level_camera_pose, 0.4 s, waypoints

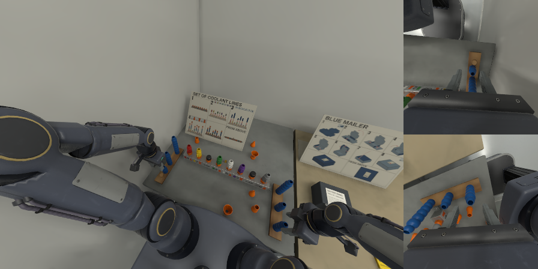R 329 609 84, -15 98 12, -63 0 -78, 56. L -216 590 312, 0 100 0, -92 0 40, 42. Base. Camera 741, 0 75 66, 100 0 0
R582652271485598512437500422056 L446648328500600500408500540042 B500500500

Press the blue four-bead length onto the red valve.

R582653271485598512437500422056 L446647328
